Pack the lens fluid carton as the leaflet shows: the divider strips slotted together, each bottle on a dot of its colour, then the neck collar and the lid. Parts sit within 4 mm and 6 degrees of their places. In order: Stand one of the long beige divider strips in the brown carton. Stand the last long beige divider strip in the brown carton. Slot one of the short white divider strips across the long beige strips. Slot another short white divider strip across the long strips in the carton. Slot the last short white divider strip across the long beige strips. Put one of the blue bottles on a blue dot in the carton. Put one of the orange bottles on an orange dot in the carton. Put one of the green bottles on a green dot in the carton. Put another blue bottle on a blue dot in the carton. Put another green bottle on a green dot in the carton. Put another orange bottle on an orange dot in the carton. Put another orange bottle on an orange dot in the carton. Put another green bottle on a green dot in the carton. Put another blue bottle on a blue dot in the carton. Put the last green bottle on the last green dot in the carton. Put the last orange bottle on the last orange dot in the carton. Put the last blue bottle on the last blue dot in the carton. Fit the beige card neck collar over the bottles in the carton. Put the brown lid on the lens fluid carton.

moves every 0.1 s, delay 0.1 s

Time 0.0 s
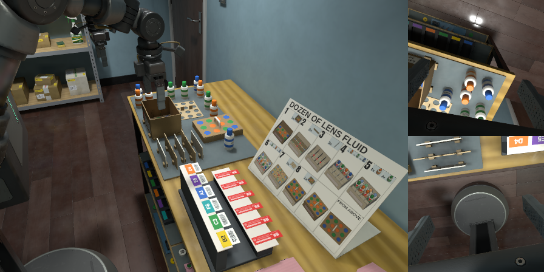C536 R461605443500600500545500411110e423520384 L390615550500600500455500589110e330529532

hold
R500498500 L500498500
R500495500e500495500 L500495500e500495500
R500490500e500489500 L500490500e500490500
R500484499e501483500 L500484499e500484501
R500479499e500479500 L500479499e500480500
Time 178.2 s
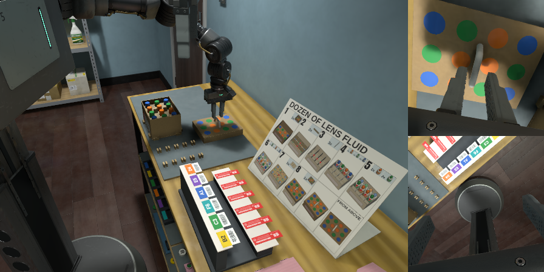C536 R491546388500600500490500400110e426462359 L514665516499600500407500463024e468558531

L499509500
L500503500
hold
hold
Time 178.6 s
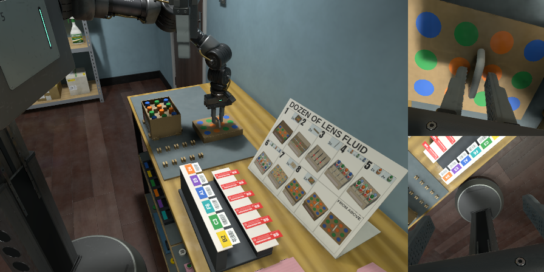C536 R491546388500600500490500400110e426462359 L514670516500600500407500463024e468561529

L500500499500500500476
hold
hold
hold
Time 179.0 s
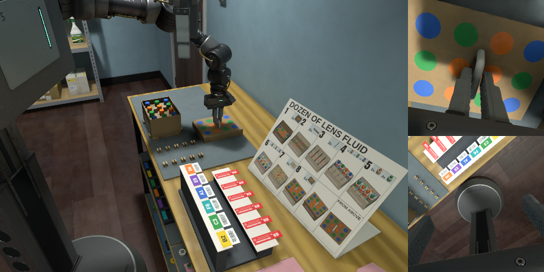C536 R491546388500600500490500400110e426462359 L514670516500600500407500463009e468562529

hold
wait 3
L500493500
L500484500
L499466500500499499500
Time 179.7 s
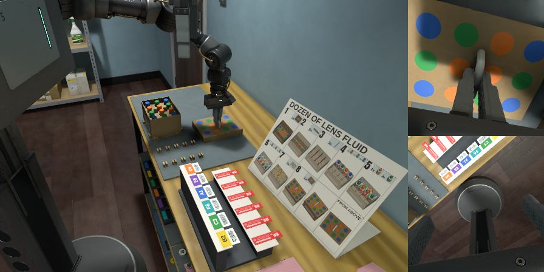C536 R491546388500600500490500400110e426462359 L514670516500600500407500463008e468561529

L496451501500497500500
L487442501500491500500e487458526
L476441502500483501500
L462452504500474501500
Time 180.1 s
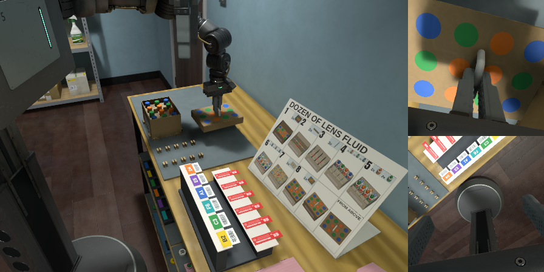C536 R491546388500600500490500400110e426462359 L512653516501600500409501458008e465549537

L453464506500467501500
L448480506499463501500
L448491506499463501500
L447498506500463501500
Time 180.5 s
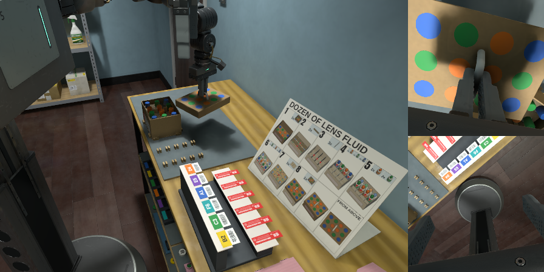C536 R491546388500600500490500400110e426462359 L496637518501600500433501426008e453541552

L448500505500463501500
L448501505500463501500
L449500505500463500500
L449500506500463500500e467500519
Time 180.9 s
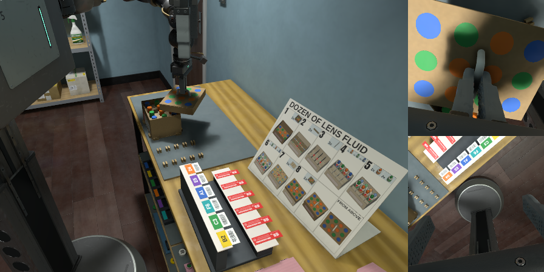C536 R491546388500600500490500400110e426462359 L476637521500600500478500403008e440543563

L450501505500465501500
L458507504500470501500
L468512503500477501500
L482514502500487500500
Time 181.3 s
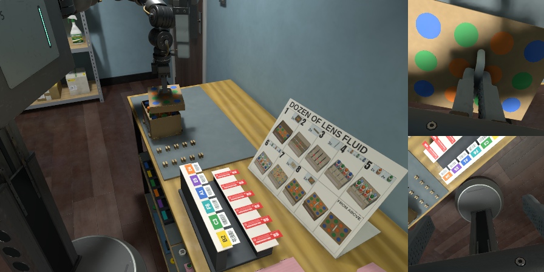C536 R491546388500600500490500400110e426462359 L457638523500600500524500403008e427544569

L492513500500494500500
L498508500
hold
hold
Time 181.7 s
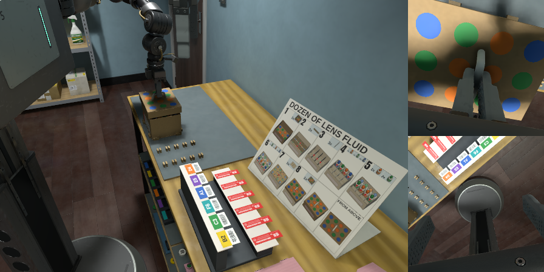C536 R491546388500600500490500400110e426462359 L452643524500600500536500407008e425546570

hold
hold
L500500500
L500502499
L500505499
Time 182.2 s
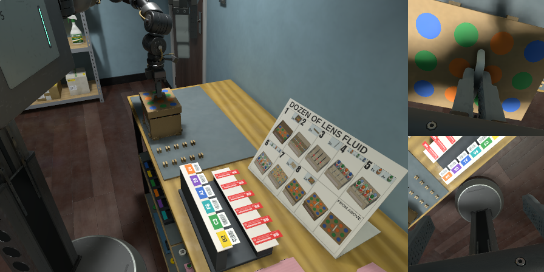C536 R491546388500600500490500400110e426462359 L452643524500600500536500407008e425546570

L500505499
L500504500
L500503500
L500504500
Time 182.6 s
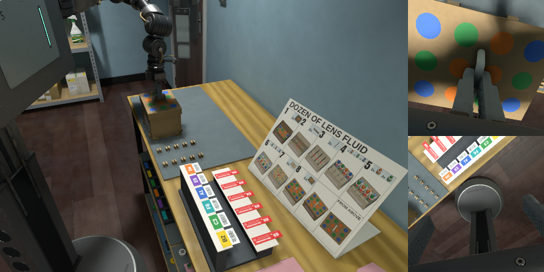C536 R491546388500600500490500400110e426462359 L452645524500600500536500407008e426547570

L500504500
L500503500
hold
hold
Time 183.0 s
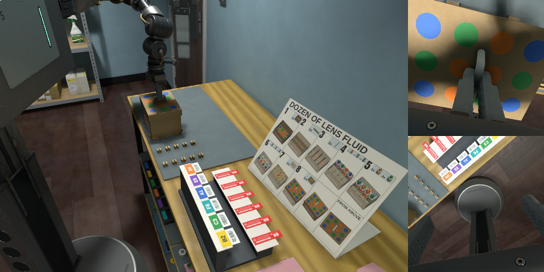C536 R491546388500600500490500400110e426462359 L452646524500600500536500407008e426547570

hold
L500502500
L500504500
L500507499
L500510499
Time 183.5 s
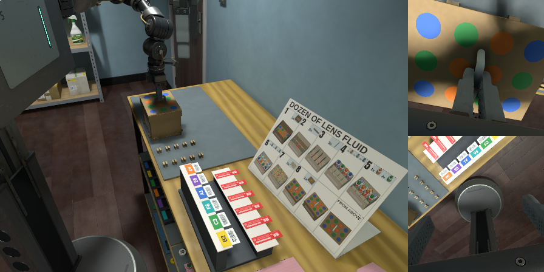C536 R491546388500600500490500400110e426462359 L452647524500600500536500407008e426548570

L500512500
L500511500
L500507500
L499504500
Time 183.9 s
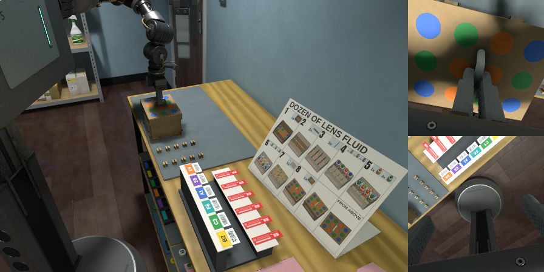C536 R491546388500600500490500400110e426462359 L452651524500600500536500407008e428549569

hold
hold
hold
hold
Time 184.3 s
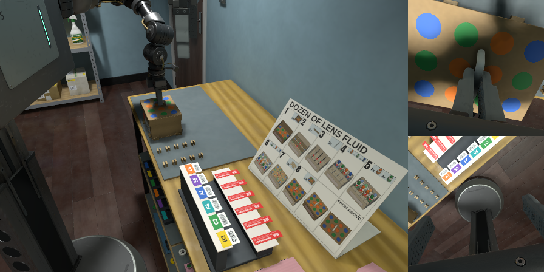C536 R491546388500600500490500400110e426462359 L452652524500600500536500407008e427550569

hold
L500500500
hold
hold
hold
L500500500500500500514
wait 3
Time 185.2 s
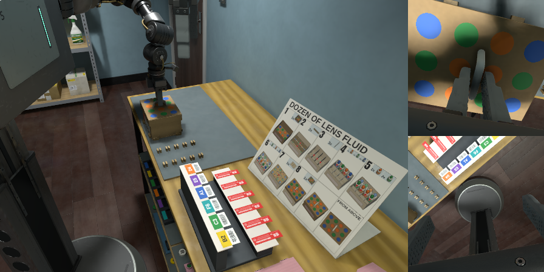C536 R491546388500600500490500400110e426462359 L452652524500600500536500407022e427550569

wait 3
L500497500
L501492500
L501479500
L500465499
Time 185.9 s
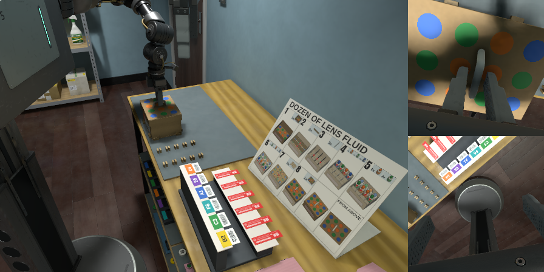C536 R491546388500600500490500400110e426462359 L452651524500600500536500407022e427549569

L499456499
L499456500
L499465500
L500479500
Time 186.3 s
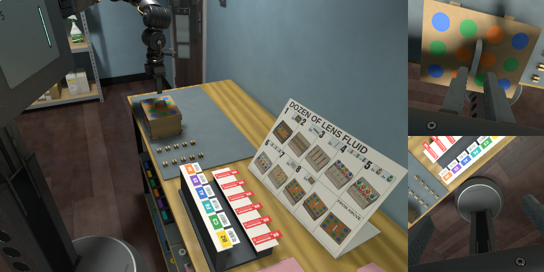C536 R491546388500600500490500400110e426462359 L452636524500600500536500407022e423544571

L500491500
L500497500
L500499500
hold
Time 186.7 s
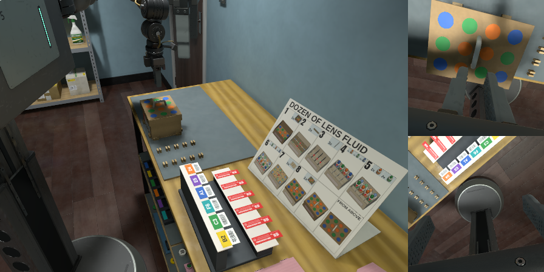C536 R491546388500600500490500400110e426462359 L452630524500600500536500407022e422542572

hold
hold
hold
hold
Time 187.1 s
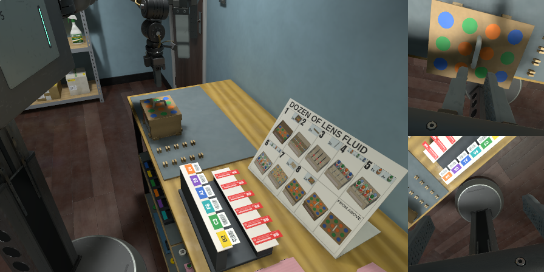C536 R491546388500600500490500400110e426462359 L452630524500600500536500407022e422542572

hold
hold
hold
hold
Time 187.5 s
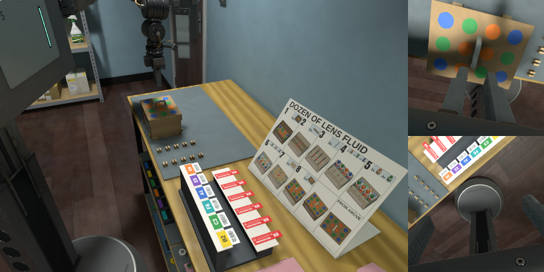C536 R491546388500600500490500400110e426462359 L452630524500600500536500407022e422542572

hold
hold
hold
hold
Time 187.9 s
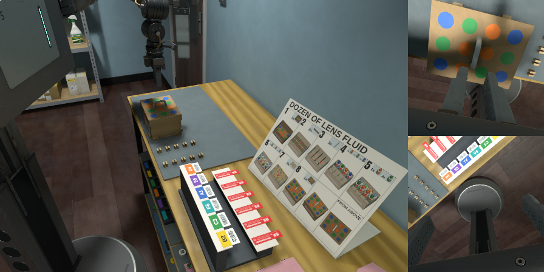C536 R491546388500600500490500400110e426462359 L452630524500600500536500407022e422542572

done
